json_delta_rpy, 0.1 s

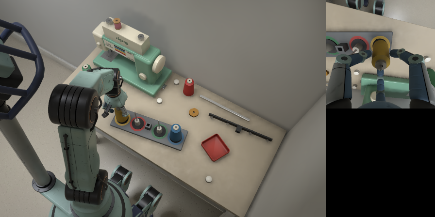R 295 152 106, -1 1 -100, 30 96 0, 49, tips 0 -32 146, 29 16 146, -28 15 146. Base. Camera -53 -358 1230, 36 28 -89, 56 -83 -3

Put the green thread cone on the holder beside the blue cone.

{"arm": {"grip": 0.36}}
